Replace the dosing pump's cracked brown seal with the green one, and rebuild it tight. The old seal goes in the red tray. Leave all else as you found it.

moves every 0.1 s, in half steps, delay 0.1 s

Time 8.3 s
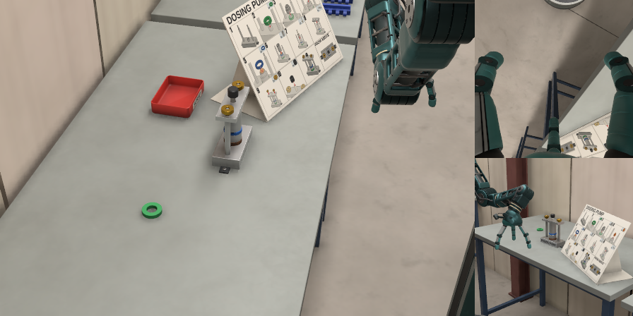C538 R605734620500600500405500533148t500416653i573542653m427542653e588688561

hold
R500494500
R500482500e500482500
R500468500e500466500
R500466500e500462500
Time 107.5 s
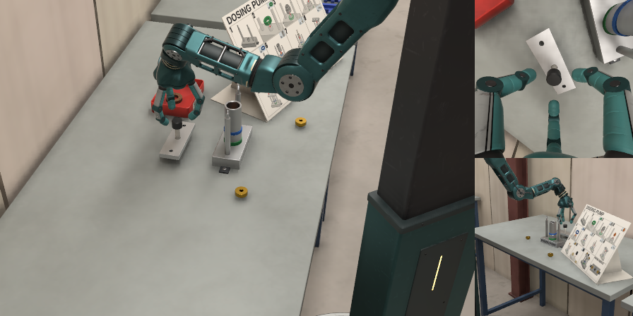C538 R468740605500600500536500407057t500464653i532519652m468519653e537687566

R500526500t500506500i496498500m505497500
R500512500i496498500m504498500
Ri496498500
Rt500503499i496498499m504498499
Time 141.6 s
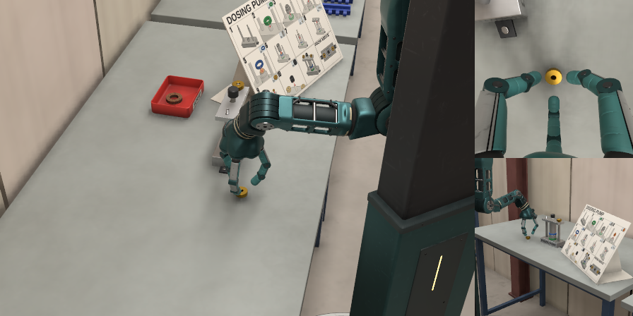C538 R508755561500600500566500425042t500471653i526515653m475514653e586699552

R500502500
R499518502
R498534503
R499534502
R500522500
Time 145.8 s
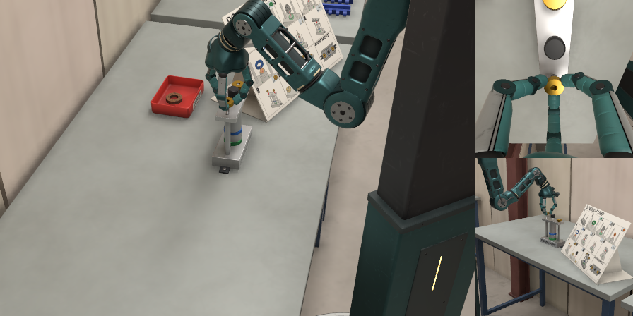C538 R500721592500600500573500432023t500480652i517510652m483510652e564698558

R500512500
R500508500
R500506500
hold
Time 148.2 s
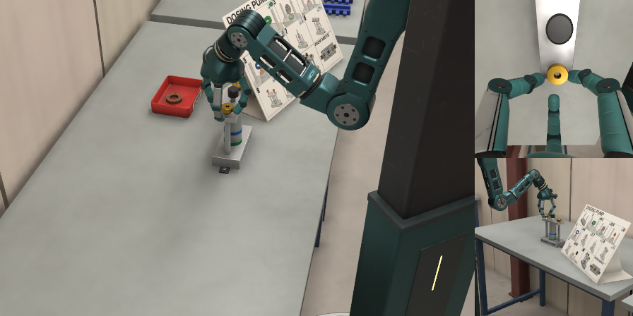C538 R498724586501600500573500432035t500475652i524514653m479512652e564698556

R547500552i498499499
R522504559t500509498
R479502544t500510498i501501501
R437498524t500503500
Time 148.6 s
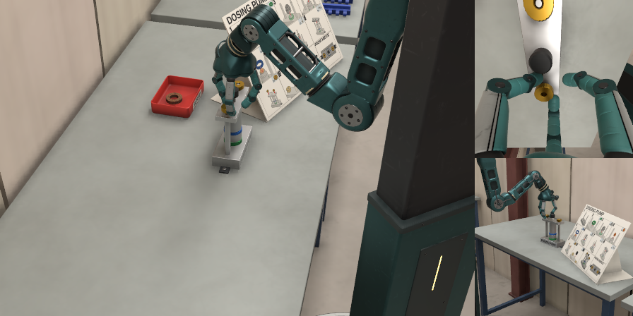C538 R504724595501600499574499432036t500475652i520512652m474515653e568699556

R430498495m508495498
R462502457t500499500m512493497
R506504439t500499500m505497499
R537502440i492495497m501499500
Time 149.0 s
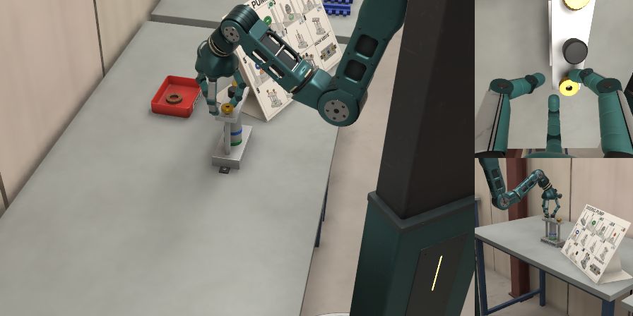C538 R495724592502600501573499432041t500476652i533519655m479512652e561697558

R552498475i486492496
R558498526m499501500
R538504558i498499499
R499506560t500514496i501500500
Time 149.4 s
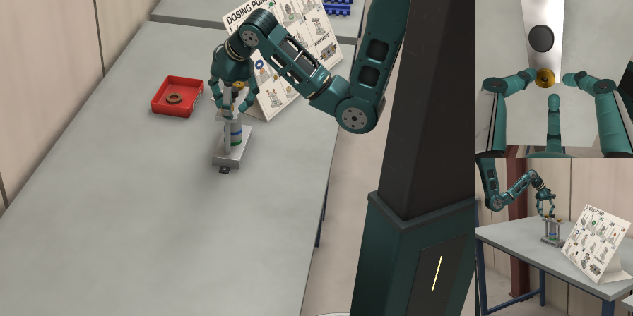C538 R503724590500600501574501432039t500464655i520512652m479512652e569699555

R461500539t500511497
R436496514t500502499i501501501
R444500483m512493498
R480502442t500498501m511494497
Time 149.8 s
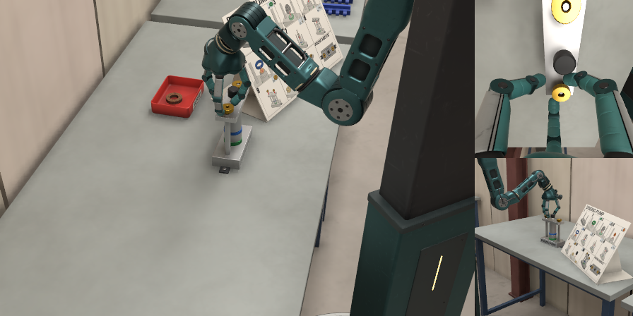C538 R496724595500600500573500432034t500477652i521512652m474515653e562698559

R518502435m503498500
R545502453i488493497
R553498498t500499500i486492496m498501500
R552500541i495497498m499501500
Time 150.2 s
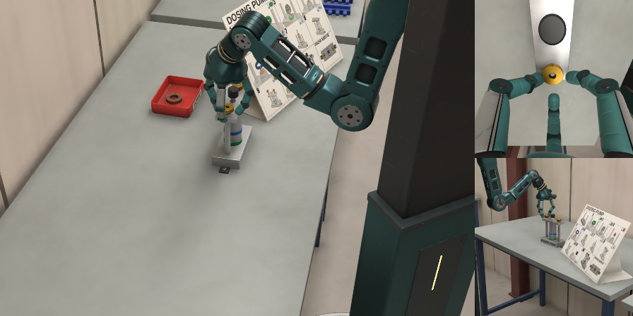C538 R500724586499600500574501432036t500471654i523513653m480512653e566699555

R530504562t500508498i499500500
R481504552t500513496
R446498528t500506498i502501501
R436496502t500501500
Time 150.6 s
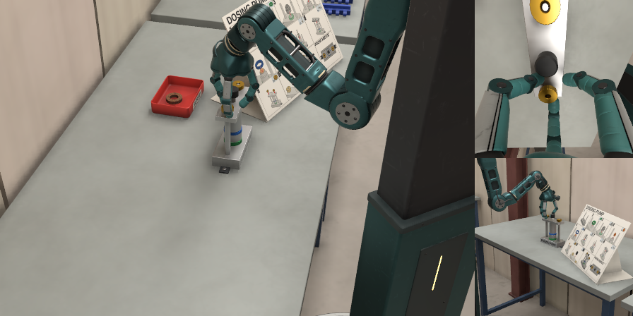C538 R501724595501600499574499432039t500476652i520512652m469518655e567699557

R457502468t500499501m513493496
R495502433m507496498
R533502435t500499500i495497498m502499499
R551498472i486492496m499501500
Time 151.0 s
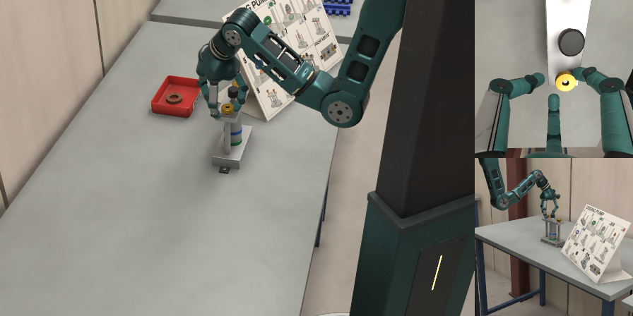C538 R496724589501600500574499432040t500476652i532519655m480512652e562698557

R553498518i490494497
R545502551i497498499m499501501
R515506562t500512497i501500500
R462502547t500512497
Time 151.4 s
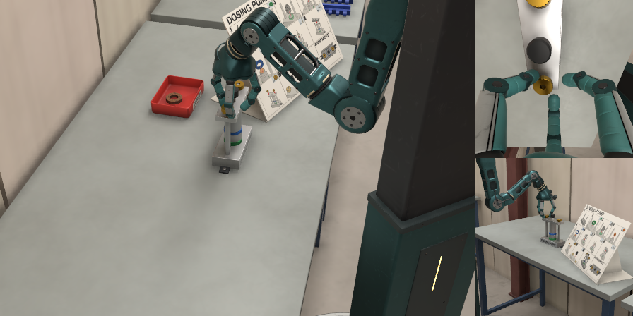C538 R504724593501600500573500432035t500471653i520511652m478512652e569699555

R437498517t500503499
R443498484t500499501m511493497
R473502455t500498501m512493496
R510502434m504498498
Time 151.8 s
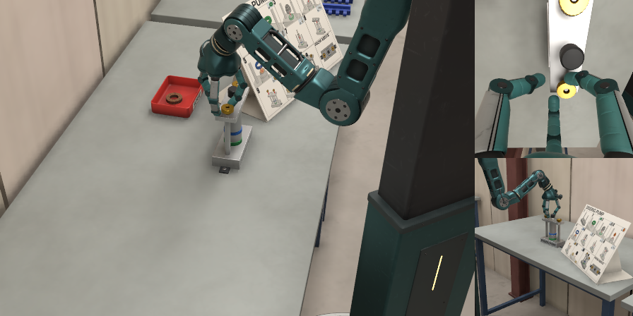C538 R495724594501600501573500432037t500476652i526515653m477513653e561697559

R540502443i491495498m501500500
R557498491i486492497m498501501
R551500535i493496499
R533506557i498499500
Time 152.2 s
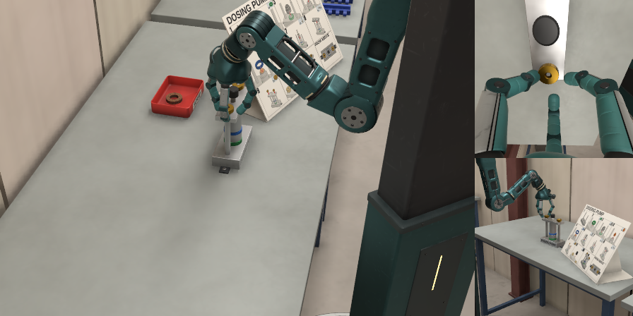C538 R502724588499600501574501433039t500465655i521512652m479512652e568699555

R508504542t500513496i501501500
R478498504t500508497
R467498482t500502499
R473500483t500499500m504498498
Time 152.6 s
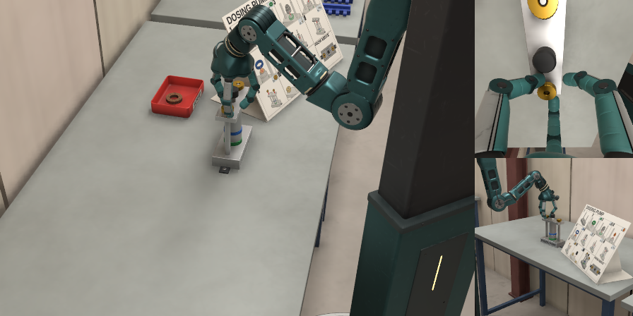C538 R502724593500600500573500432033t500477652i521512652m476514653e567699557

Rt500498501
Rm501499500
hold
hold
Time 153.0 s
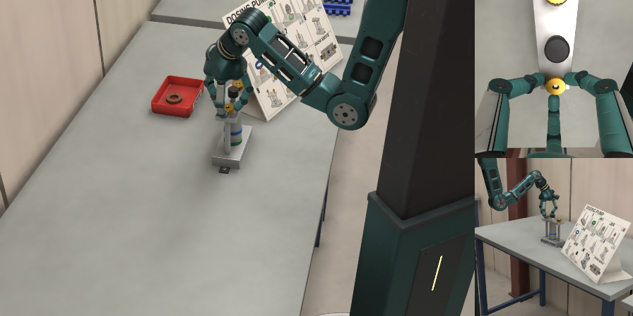C538 R499725591501600500573500432033t500475652i522513652m479512652e565698557

hold
R500500500
R500500500
hold
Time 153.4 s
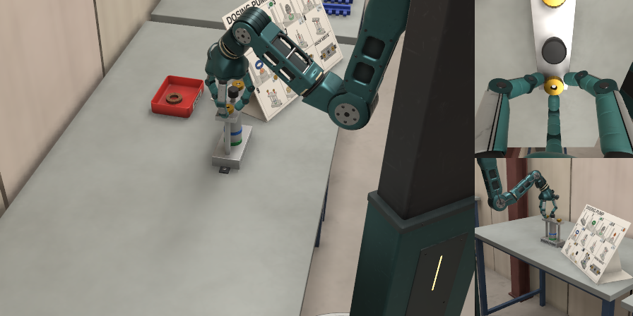C538 R500724592500600500573500432033t500475653i522513652m479512653e565698557

hold
R482500495
R467500484
R488500468
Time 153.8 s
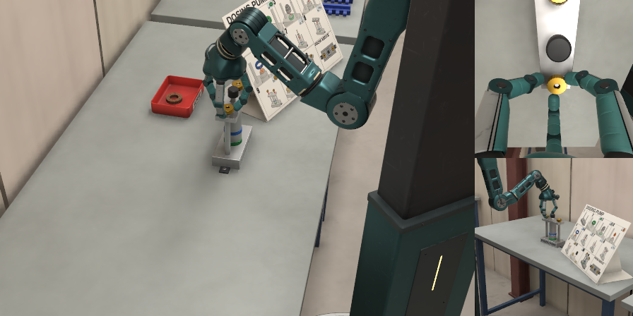C538 R498724591501600500573500432036t500475653i525515653m479512653e564698557

R519500459i493496499
R546500493i491495498
R557500537
R537502560i499500500
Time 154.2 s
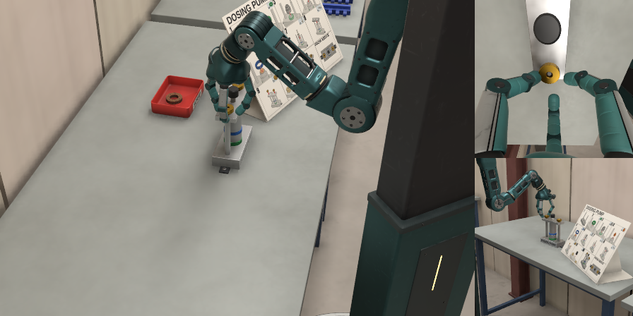C538 R501724587499600501574501433038t500467655i521512653m479512653e568699555

R502504553t500512497
R457500534t500507498
R428498513t500502499
R441500476t500499500m511493496
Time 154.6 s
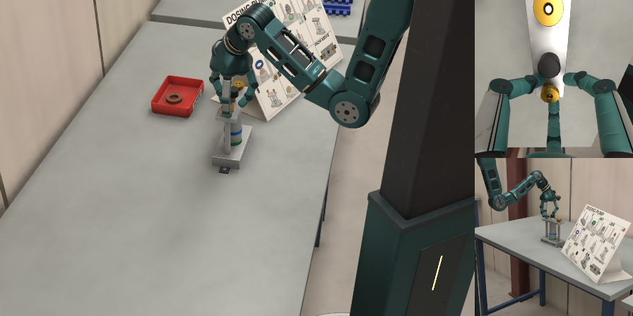C538 R500724596500600499574499432039t500477652i521512653m469518655e565698558

R484504443m510494497
R525502439m503499499
R546498454i488493496
R556498500i488493496m498501500
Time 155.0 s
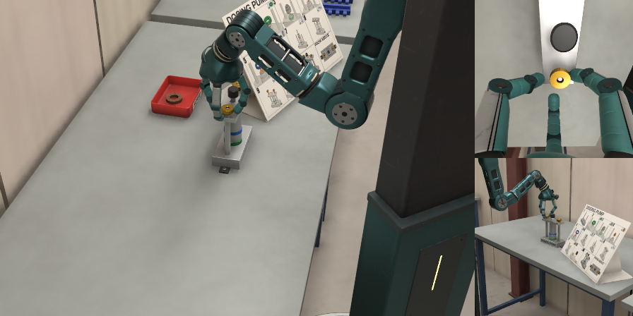C538 R498725588501600500573500432035t500475652i526515654m480512652e564698556

R551502545i496498499
R521506561t500512497i500500501
R477504550t500514497i502501501
R447498524t500505499
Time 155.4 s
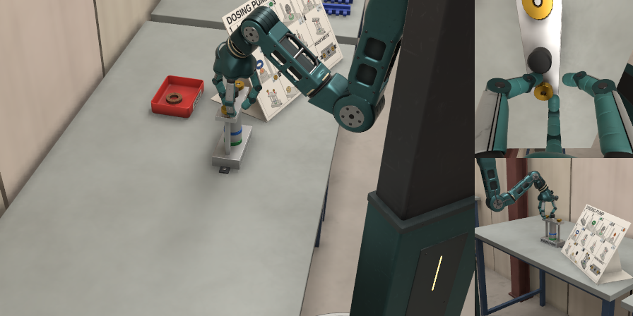C538 R504725594501600500574499432035t500475652i520512652m475515653e569699556

R434496500t500499500m509495498
R460502463m513492497
R500502434
R536502442m501499500
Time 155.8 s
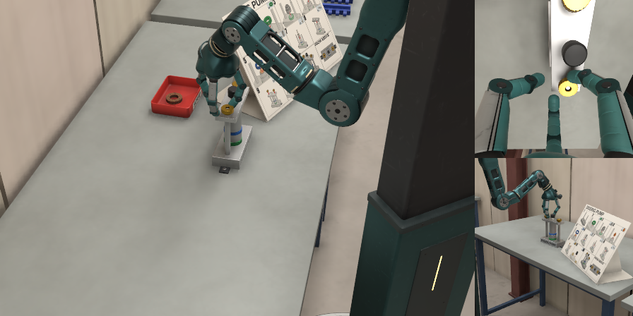C538 R495725592501600501573500432040t500475652i531518655m479512652e561698558

R550498474i487492496
R554498520i491495497
R546504556t500505499i498499499
R508506562t500513497
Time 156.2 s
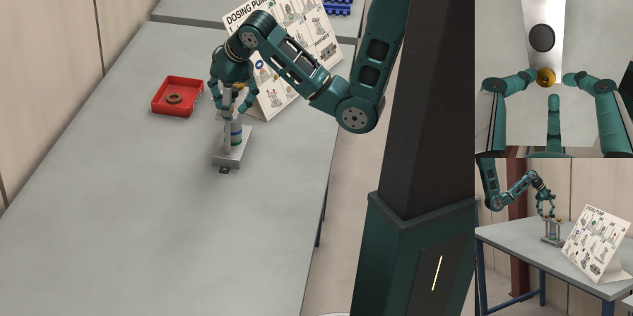C538 R503724590500600501574501432038t500465655i520511652m479512652e569699555

R459500542t500511497i502501501
R438496513t500503500
R441498486t500499501m512493497
R475502451m512493496
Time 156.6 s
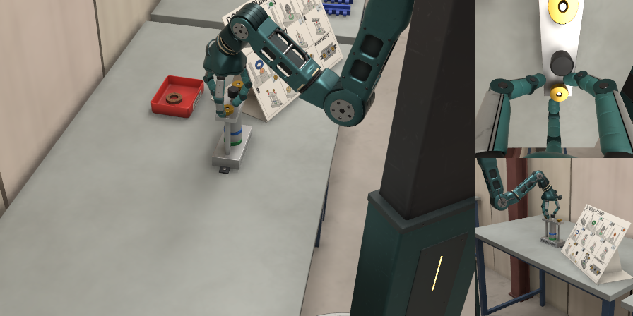C538 R497724595500600500574500432035t500477652i521512652m474515654e563698559

R514502431t500498500m504498499
R544502450i490494497m500500501
R556498497i487493497m498501501
R547500538i495497499
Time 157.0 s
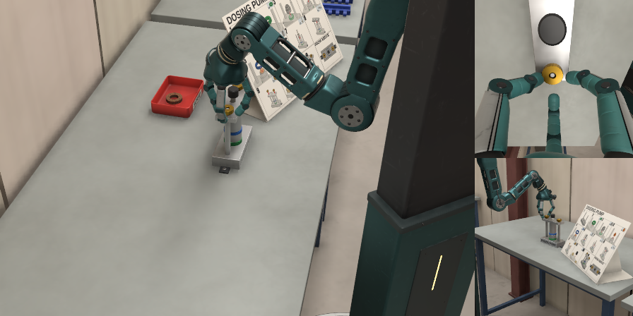C538 R500724586499600500574501432036t500471654i523513653m479512653e567699555

R535504561t500510498i499500500
R490502554t500514497
R444498532t500506498
R434496500t500501499i501501500
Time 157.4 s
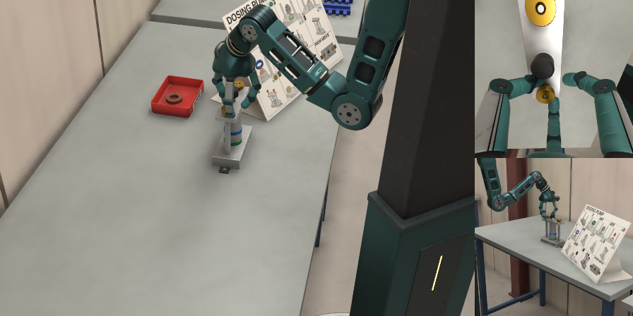C538 R502725595501600499574498433039t500477652i521512652m469518655e568699557

R452500471t500498500m513492496
R490504444m509495497
R521502434499498502500m503499499
R531500470498488503500i488493497m499500500
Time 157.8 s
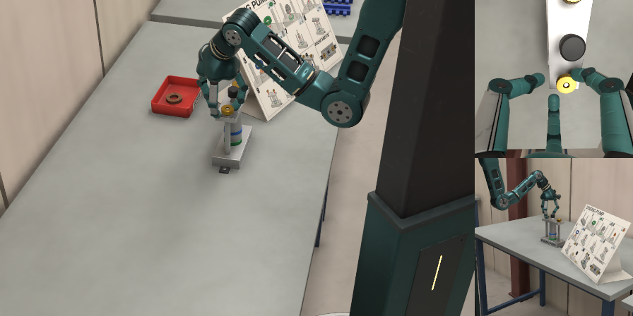C538 R496725590501600501574499432040t500476652i532518655m480512652e562698557

R521496522501480503500i488493497
R509500533500486500500i496498499
Rt500501500i499500500
R499502509i501501500
